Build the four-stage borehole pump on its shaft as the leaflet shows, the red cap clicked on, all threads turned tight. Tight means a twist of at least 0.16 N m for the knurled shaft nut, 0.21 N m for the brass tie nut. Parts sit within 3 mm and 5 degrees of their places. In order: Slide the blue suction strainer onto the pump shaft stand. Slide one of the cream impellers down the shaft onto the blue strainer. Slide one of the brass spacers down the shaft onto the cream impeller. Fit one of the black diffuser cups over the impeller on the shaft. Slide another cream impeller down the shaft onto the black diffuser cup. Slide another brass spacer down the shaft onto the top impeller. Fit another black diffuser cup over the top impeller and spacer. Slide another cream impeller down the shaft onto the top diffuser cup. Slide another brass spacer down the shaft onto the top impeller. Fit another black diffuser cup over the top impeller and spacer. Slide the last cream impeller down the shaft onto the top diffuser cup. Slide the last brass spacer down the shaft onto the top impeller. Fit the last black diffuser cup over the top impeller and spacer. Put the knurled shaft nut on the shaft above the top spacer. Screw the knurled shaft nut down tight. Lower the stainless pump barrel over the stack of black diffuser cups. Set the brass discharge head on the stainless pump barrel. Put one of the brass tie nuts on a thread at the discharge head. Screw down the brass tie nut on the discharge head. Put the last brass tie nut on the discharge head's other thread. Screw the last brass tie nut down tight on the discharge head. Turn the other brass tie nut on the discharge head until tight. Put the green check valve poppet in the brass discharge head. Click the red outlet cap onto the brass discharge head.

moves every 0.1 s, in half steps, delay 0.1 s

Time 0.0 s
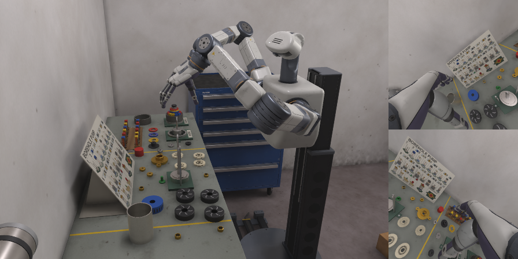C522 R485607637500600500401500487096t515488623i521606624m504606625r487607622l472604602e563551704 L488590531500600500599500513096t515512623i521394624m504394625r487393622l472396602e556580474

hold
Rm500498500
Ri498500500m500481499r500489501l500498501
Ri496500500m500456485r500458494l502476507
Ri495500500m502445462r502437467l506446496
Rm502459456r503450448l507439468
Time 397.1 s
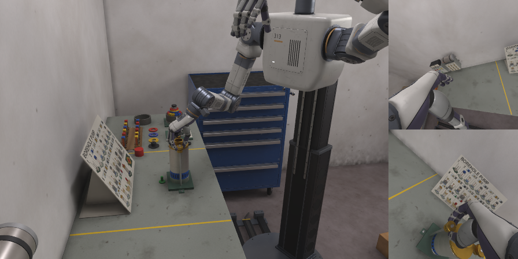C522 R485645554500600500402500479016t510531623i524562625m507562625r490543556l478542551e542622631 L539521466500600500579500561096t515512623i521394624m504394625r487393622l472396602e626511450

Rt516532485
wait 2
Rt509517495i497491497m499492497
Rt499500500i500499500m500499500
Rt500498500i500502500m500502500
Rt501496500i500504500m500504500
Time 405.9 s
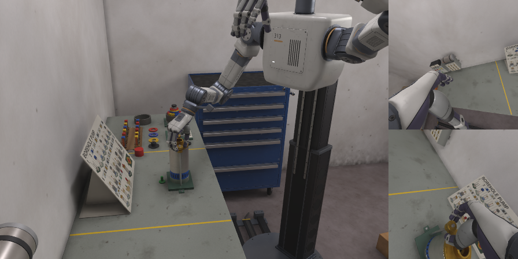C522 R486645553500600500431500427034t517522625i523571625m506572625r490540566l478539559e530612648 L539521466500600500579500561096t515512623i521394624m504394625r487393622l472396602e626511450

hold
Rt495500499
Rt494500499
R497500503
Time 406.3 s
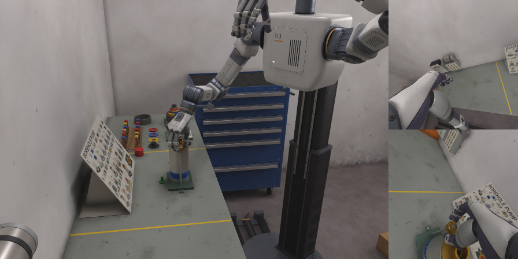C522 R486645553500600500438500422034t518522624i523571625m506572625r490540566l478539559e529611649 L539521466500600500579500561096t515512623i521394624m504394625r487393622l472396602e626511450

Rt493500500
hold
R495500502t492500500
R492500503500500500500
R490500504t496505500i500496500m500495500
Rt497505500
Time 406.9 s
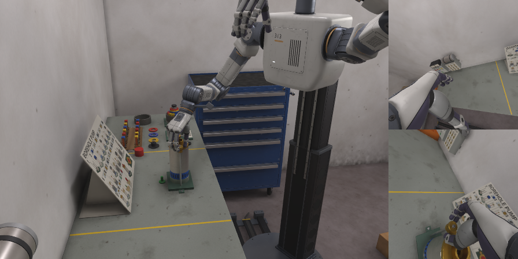C522 R486645553500600499438500422033t518523625i523571625m506571625r490540566l478539559e529611649 L539521466500600500579500561096t515512623i521394624m504394625r487393622l472396602e626511450

Rt497506500i500495500m500495500
Rt500505500i500495500m500495500
Rt500505500i500495500m500495500
Rt500501500i500501500m500494500
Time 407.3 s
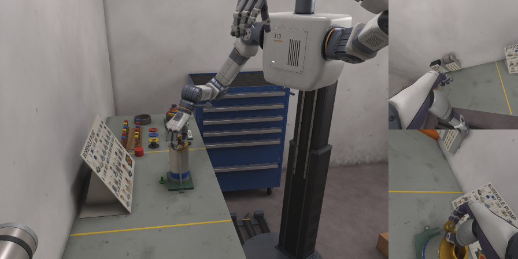C522 R485644554500600499438500422023t515528625i524566626m506565626r490540566l478539559e529611649 L539521466500600500579500561096t515512623i521394624m504394625r487393622l472396602e626511450

Rt500508498i500496499m500497499
Rt502521493i499490497m499491496r500500498l501500498
Rt504533486i498483494m499486492r500500497
Rt504535484i497483494m499484492l501500497
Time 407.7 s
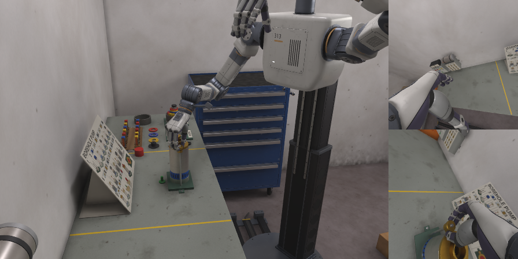C522 R485645554500600500438500422019t515530624i525565625m506562625r490540564l479540558e529611649 L539521466500600500579500561096t515512623i521394624m504394625r487393622l472396602e626511450

Rt504534485i497481494r500500497
Ri496481493r500500497l500500498
R499500497500504500500r500500497l500500498
R501500498500510500500m500487494r500500497l500500498
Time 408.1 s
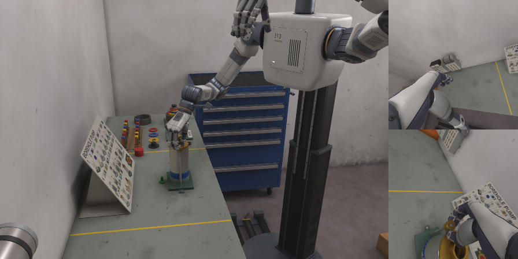C522 R485645554500600500437500422017t514531624i524565625m505561624r490540561l479540555e529611649 L539521466500600500579500561096t515512623i521394624m504394625r487393622l472396602e626511450

R501500498500514500500
R499500497500516500500r500501497l500501498
R499500497500518500500
R498500499500518500500
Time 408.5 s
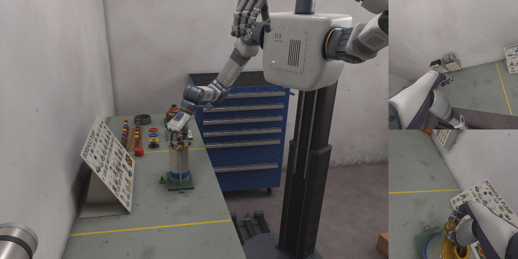C522 R485645554500600499429500429017t514531624i524565625m505561624r490541558l479540553e531613647 L539521466500600500579500561096t515512623i521394624m504394625r487393622l472396602e626511450

R498500499500516500500t506534485r499501499l500501498
R498500499500516500500
R498500499500518500500
R498500499500518500500t508534485r500501499
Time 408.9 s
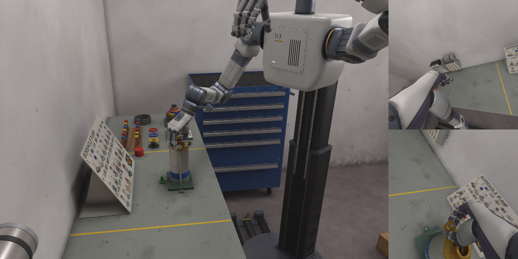C522 R485645554500600499422500438017t512531624i524565625m506562625r490542557l478541551e534616645 L539521466500600500579500561096t515512623i521394624m504394625r487393622l472396602e626511450

R498500499500516500500e505506489
R498500499502516501500
R499500497500516500500
R501500498500516500500
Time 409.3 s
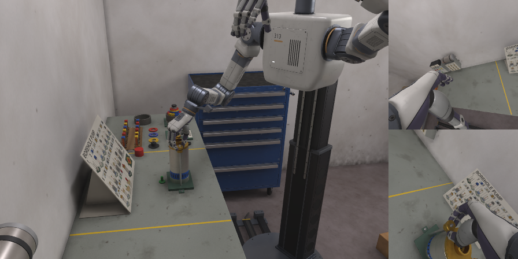C522 R485645554500600500415500447016t512531624i523564625m506560624r490542556l478541551e535617642 L539521466500600500579500561096t515512623i521394624m504394625r487393622l472396602e626511450

R501500498500518500500t510534485r500501500
R501500498500518500500
R499500497500516500500
R499500497500516500500
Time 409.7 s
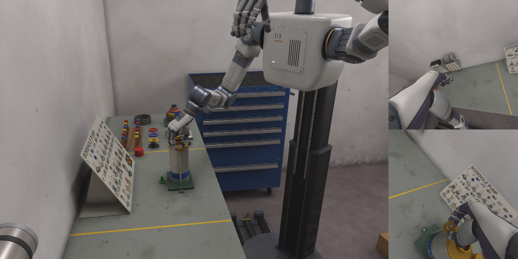C522 R485645554500600499409500458016t511531624i523564625m506560624r490543556l478541551e538619639 L539521466500600500579500561096t515512623i521394624m504394625r487393622l472396602e626511450

R500500496500516500500
R502500496500518500500t512534485i498482494
R502500496500514500500
Rt514534484i497482493
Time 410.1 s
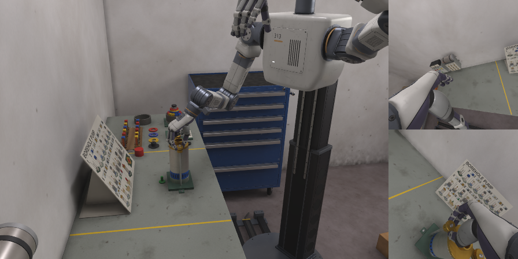C522 R485645554500600499405500468015t510532624i524563625m506560624r490543556l478541551e540620636 L539521466500600500579500561096t515512623i521394624m504394625r487393622l472396602e626511450

hold
Ri496480492m500492496
hold
Rt511525490i498484494m500495498
Rt504509498i499494499m500498500
Rt500499500i500501500m500501500
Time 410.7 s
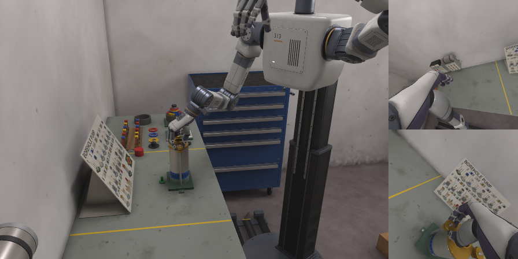C522 R485645555500600500405499469015t511531624i524565625m506557623r490543556l478541551e540620636 L539521466500600500579500561096t515512623i521394624m504394625r487393622l472396602e626511450

Rt500497500i499503500m500503500
Rt501496500i500505500m500505500
Rt503489500i500511500m500515501r500498503l500499504
Rt504489500i500506500m501516502r500499503l500499503
R501500498t503493500i500502500r500498507l501498505
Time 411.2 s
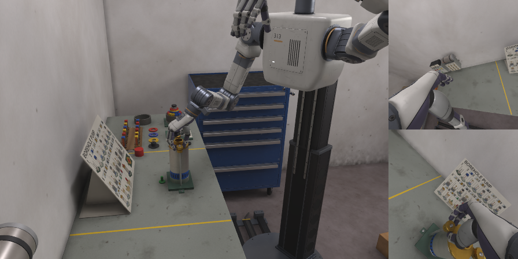C522 R485645554500600499405500468032t513523624i524574626m506567624r490542558l478541553e540621635 L539521466500600500579500561096t515512623i521394624m504394625r487393622l472396602e626511450

Rt501499500i500498500m501503501r500500504l500499503
Rm500499500r500500504l500500503
Rm500498500r500500502l500500503
Rr500500502l501500502
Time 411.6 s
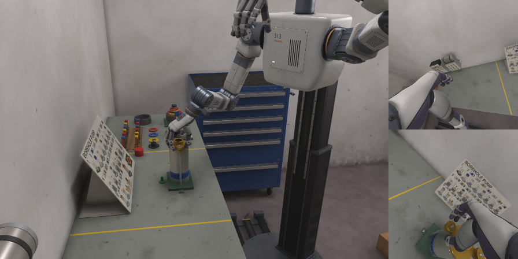C522 R485645554500600499405500468038t515520624i524573625m506574625r490541563l478540557e540621635 L539521466500600500579500561096t515512623i521394624m504394625r487393622l472396602e626511450

Rt500501500r500500502
Rr500499501l501500501
Rr500499501
Rr500499501
R500500500500492500500t501501500i500498500m500499500
R500500500500476500500t501508499i500495499m500496499r500500499l500500499
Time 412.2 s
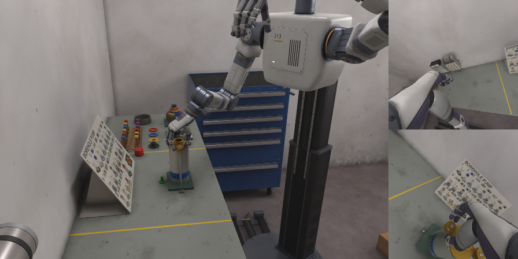C522 R485645554500600499405500468037t515521624i524573625m506573625r490540566l479539559e540620636 L539521466500600500579500561096t515512623i521394624m504394625r487393622l472396602e626511450

R500500500500456500500t500502500i500498500m500499500r499500500l500499500
R500500500500436500500t500508499i500496499m500496499r500500498l500500499
R499500502500434500500t500497501i500502501m500501501r500500501l500500501
R499500502500442500500t500497501
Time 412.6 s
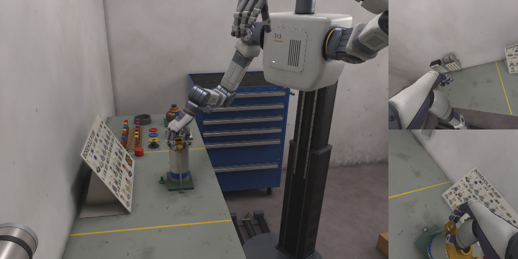C522 R485645553500600500421500438027t515527623i524568625m506570624r490540565l479539559e532615646 L539521466500600500579500561096t515512623i521394624m504394625r487393622l472396602e626511450

R500500500498460499500
Ri500501500
Rt499498500
R500500500500500500500
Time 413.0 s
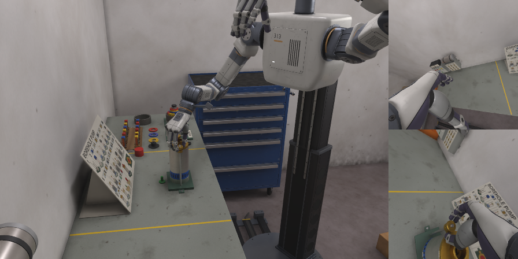C522 R485645553500600499438499422033t515523624i524571626m506571625r490540566l479539560e529611649 L539521466500600500579500561096t515512623i521394624m504394625r487393622l472396602e626511450

Rt500498500
hold
Rt501500500
Rt500501500
hold
R503502499t500505500i500494500m500495500
Rt500505500
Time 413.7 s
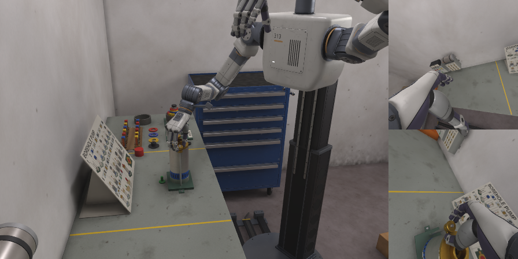C522 R485645554500600499437500422034t515522624i524571626m506571625r490540566l479539560e529611649 L539521466500600500579500561096t515512623i521394624m504394625r487393622l472396602e626511450

Rt500505500i500494500m500494500
Rt500505500i500493500m500494500
Rt500504500i500498500m500499500
Rt500505500i500499499
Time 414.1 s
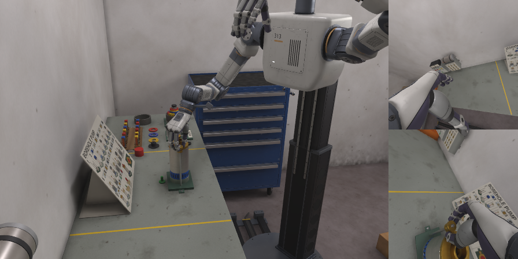C522 R485645553500600499437499422022t515527625i524564626m506565626r490540566l479539560e529611649 L539521466500600500579500561096t515512623i521394624m504394625r487393622l472396602e626511450

Rt501508498i499494498m500495498r500500499
Rt502520493i498487496m499488495r500500497l500500498
Rt504531487i497481493m499482492l501500497
Rt504533486i497480493m499482492r500500497
Rr500500497l501501497
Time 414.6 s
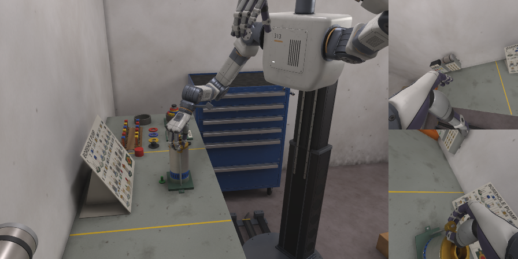C522 R486645553500600499438500422018t515530624i524562625m506564625r490540563l479539557e529611649 L539521466500600500579500561096t515512623i521394624m504394625r487393622l472396602e626511450

Rr500500497
Rr500500497l500500498
R499500502500506500500r500500497l500500498
R499500502500512500500
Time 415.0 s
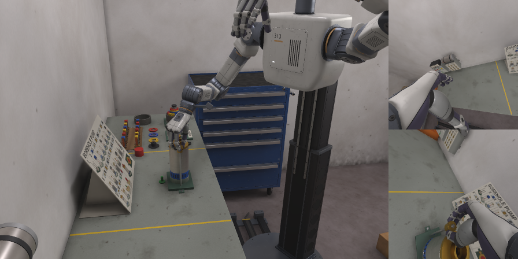C522 R485645553500600499436499423018t515530624i525562625m506564625r490540560l479540554e529611649 L539521466500600500579500561096t515512623i521394624m504394625r487393622l472396602e626511450

R500500500500516500500r500501497l500501498
R500500500500516500500
R499500502500518500500
R499500502500518500500t505533486m499482492r499501499l500501499
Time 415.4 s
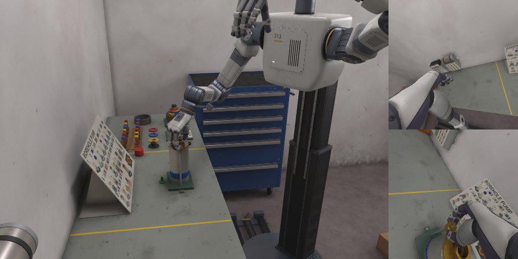C522 R486645553500600499428499430017t513530624i525561625m506564625r490541557l479541552e532614647 L539521466500600500579500561096t515512623i521394624m504394625r487393622l472396602e626511450

R499500502500516500500
R497500501502516501500
R497500501500516500500t507532485r500502499l500500499
R497500501500516500500
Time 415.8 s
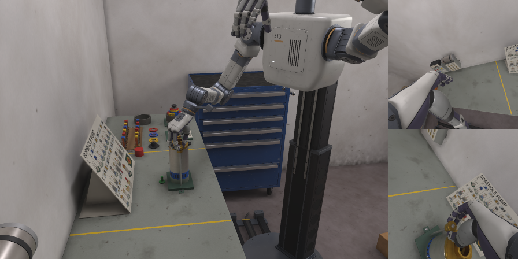C522 R486645553500600499421500439016t512531624i526561625m505563625r490542556l478542551e534616644 L539521466500600500579500561096t515512623i521394624m504394625r487393622l472396602e626511450

R497500501500516500500
R497500501500518500500t509532486
R497500501500518500500
R497500501502518501500
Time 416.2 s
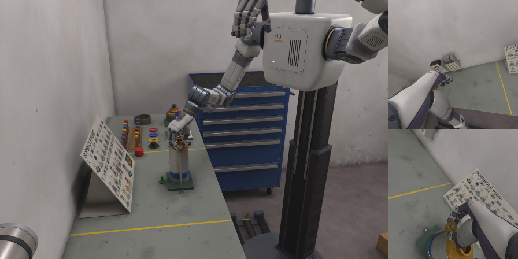C522 R486645553500600499414499448016t510531623i526560625m505563625r490543556l478542551e537618641 L539521466500600500579500561096t515512623i521394624m504394625r487393622l472396602e626511450

R497500501502518501500t512532486i495483493
R497500503500518500500
R497500503501518498500
R497500503501518498500t514533486i494483493
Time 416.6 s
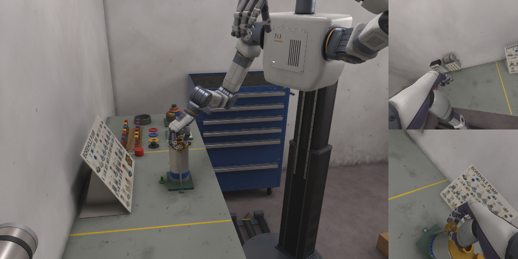C522 R486645553500600499409500459015t510531623i526559625m505563625r490543556l478542551e539620638 L539521466500600500579500561096t515512623i521394624m504394625r487393622l472396602e626511450

R497500503502518501500
R497500503502516501500e503504488
R496500505500512500500
Rt516533485
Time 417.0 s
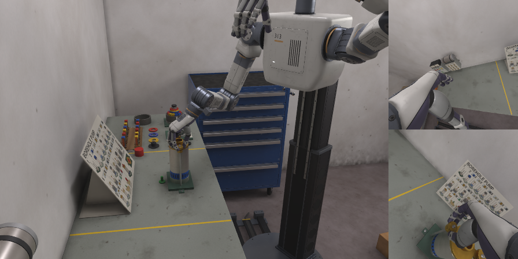C522 R486645552500600499406500467016t510531623i524560625m505564625r490543556l478542551e540621635 L539521466500600500579500561096t515512623i521394624m504394625r487393622l472396602e626511450

hold
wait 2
Rt508518495i498491497m500490497
Rt499500500i500499500m500499500
Rt500498500i500502500m500502500
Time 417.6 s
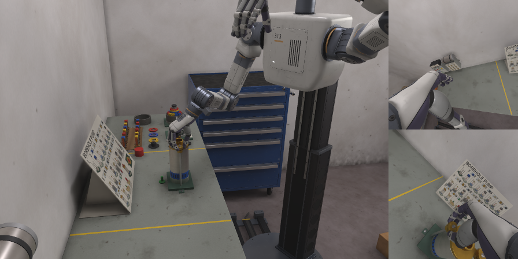C522 R486645553500600499405500467017t511530624i525560625m505564626r490543556l478542551e540621635 L539521466500600500579500561096t515512623i521394624m504394625r487393622l472396602e626511450

Rt500496500i500504500m500504500
Rt502491499i500511499m500510499r500499502l500499501
Rt503491500i500511499m501507500r500497503l501497503
Rt503495501i499508500r500499505l501498505
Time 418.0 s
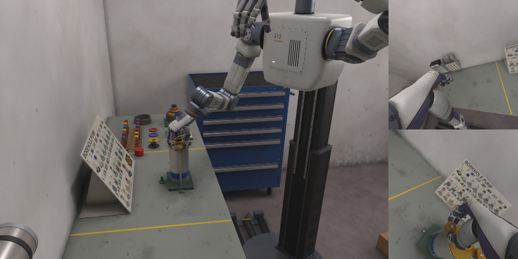C522 R485645554500600499405500469032t511523623i525569625m505571625r490542557l478541551e540621635 L539521466500600500579500561096t515512623i521394624m504394625r487393622l472396602e626511450

Rt502499501i499502500r500499503
Rt502501500r500501505
Rt501501500r500499505l500500502
hold
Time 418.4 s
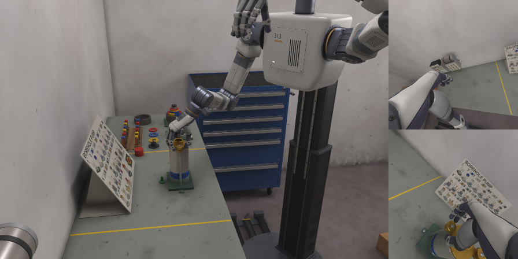C522 R485645553500600499405500468038t514520624i524573625m506573626r490541562l478539556e540621635 L539521466500600500579500561096t515512623i521394624m504394625r487393622l472396602e626511450

Rr500499503l500500502
hold
R500496500t500505500i500496500m501494499l501500502
R497480501
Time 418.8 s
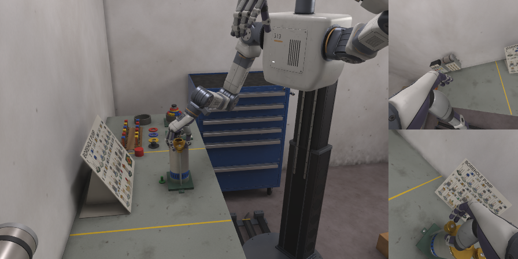C522 R485645553500600499405500468037t515521624i524573625m506573626r490540566l478539558e540621635 L539521466500600500579500561096t515512623i521394624m504394625r487393622l472396602e626511450

R492460503500496500500t500505500i500496500m500496500
R474446515500484500500i499499500m500499500
R454444529502470501500t501510498i499495499m500495499r500500498l500500499
R438458540502460501500t500502500i500499500m500498500r500500499l500500501
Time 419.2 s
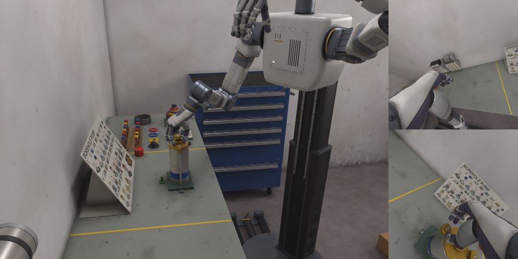C522 R482637555500600499408500462027t515526624i524569625m506567625r490540566l479539559e533617638 L539521466500600500579500561096t515512623i521394624m504394625r487393622l472396602e626511450

R437480539500454500500t501507498i500496499m500496499r500500498l500500499
R444512536498448499500t500495501i500501501m500503501r500500501l500500501
R454536529498442499500
R466562520500438500500
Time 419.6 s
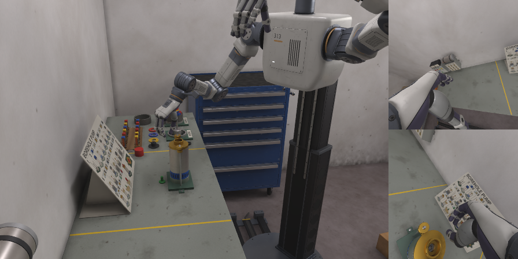C522 R470635562500600500426500433021t515530624i524567625m506565625r490540565l478539559e525608650 L539521466500600500579500561096t515512623i521394624m504394625r487393622l472396602e626511450

R474580515500436500500
R483594510498436499500
R488602508498436499500
R491606505500436500500
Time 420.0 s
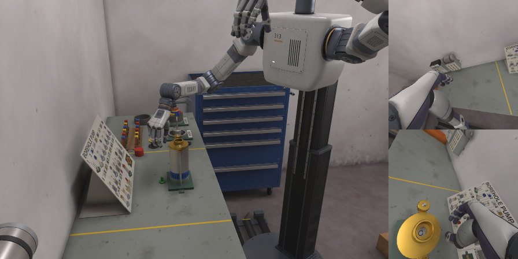C522 R465650565500600500462500408026t515526624i523568626m507567626r490540566l478539560e520603654 L539521466500600500579500561096t515512623i521394624m504394625r487393622l472396602e626511450

R496610505499436502500
R497608501499438502500
R500600500499444502500
R501578498500456500500
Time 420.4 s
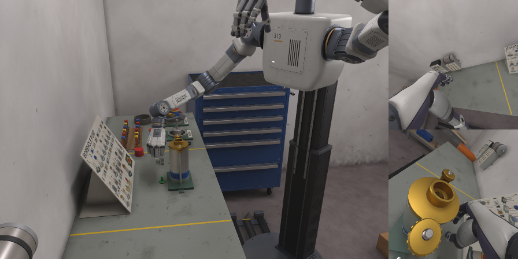C522 R464672566500600500504500400026t515526624i523568626m507567626r490540566l478539560e516605644 L539521466500600500579500561096t515512623i521394624m504394625r487393622l472396602e626511450

R503554499500470500500
R500526500500484500500
hold
R499500502
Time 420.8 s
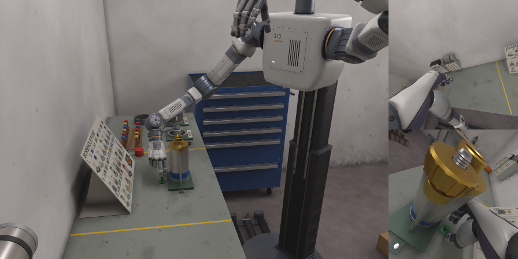C522 R464682566501600500522499402026t515526624i523568626m507567626r490540566l478539560e514606637 L539521466500600500579500561096t515512623i521394624m504394625r487393622l472396602e626511450

hold
hold
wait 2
R500510500
R498520499t500505500i500495500m500495500
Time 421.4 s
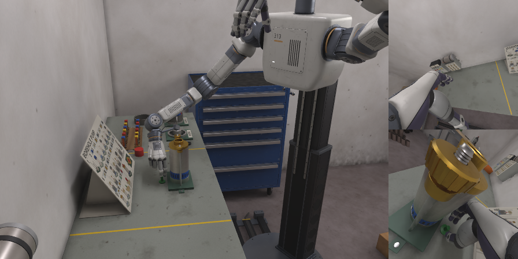C522 R464682566500600500522500402026t515526624i523568626m507567626r490540566l478539560e514606637 L539521466500600500579500561096t515512623i521394624m504394625r487393622l472396602e626511450

R499526497t500505499i500497499m500497499r500500499l501500499
R499524497t500504500i500496500m500496500r500501500l501500500
R498516499t500503499i500498499m500498499r500500499l500500499
Rt500501500i500498500m500499500r500500501l500500501
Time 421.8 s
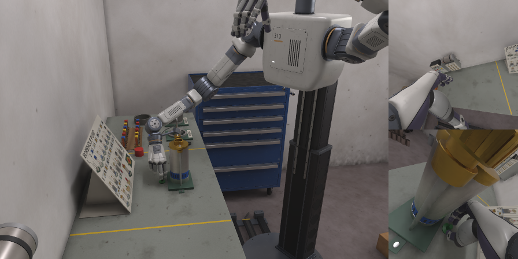C522 R464687566501600500522500402018t515531624i523564625m507563625r490540566l479539559e514607633 L539521466500600500579500561096t515512623i521394624m504394625r487393622l472396602e626511450

Rt500502499m500498499r500500499l500500499
Rt500502501i500497501m500496501r500500501l500500501
Ri500496501
Rt499502501i500495500m500496501
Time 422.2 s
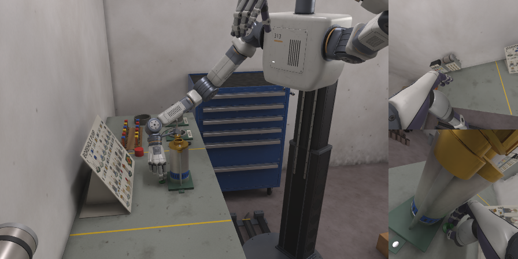C522 R464687566500600500522500402012t516533624i524560626m506560626r490540566l478539560e514607633 L539521466500600500579500561096t515512623i521394624m504394625r487393622l472396602e626511450

Rt499505500i500493500m500494500
Rt500505500i500493500m500494500
Rt500502499i500493499m500496499
Rt501505498i499498498r500500499l500500499
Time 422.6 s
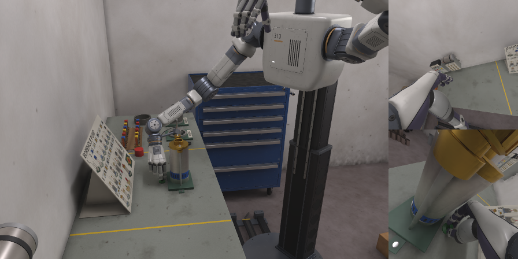C522 R464687566500600500522500402005t515535625i524554627m507555627r490540567l478539560e514607633 L539521466500600500579500561096t515512623i521394624m504394625r487393622l472396602e626511450

Rt501507497r500500497l501500497
Rt501507498
Rt500505499r500500497l501500497
Ri500497499m499498498r500500497
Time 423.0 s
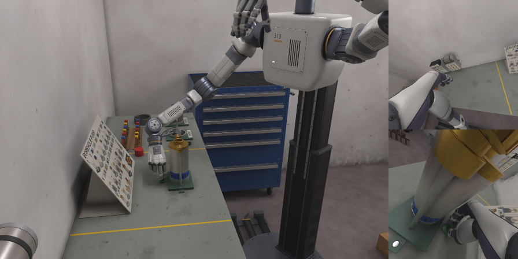C522 R464687566500600500522500402005t515536624i524556625m507556626r490540564l479539557e514607633 L539521466500600500579500561096t515512623i521394624m504394625r487393622l472396602e626511450

Rl500501498
hold
Rr500501499
R500492500
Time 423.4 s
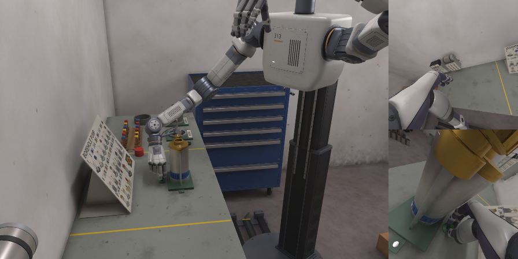C522 R464687566500600500522500402004t515536624i524555625m506556625r490540561l479540555e514607633 L539521466500600500579500561096t515512623i521394624m504394625r487393622l472396602e626511450

R500476500
R500452500499496502500
R500426500499490502500
R499404502500484500500
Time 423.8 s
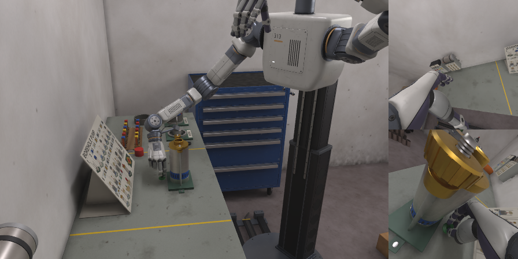C522 R464678565500600499525499403004t515536624i524555625m506556625r490541561l479540555e514605638 L539521466500600500579500561096t515512623i521394624m504394625r487393622l472396602e626511450

R499392502501482498500
R498388499501480498500
R500386500500480500500t500505498
R504388500500478500500r499501499l500500499
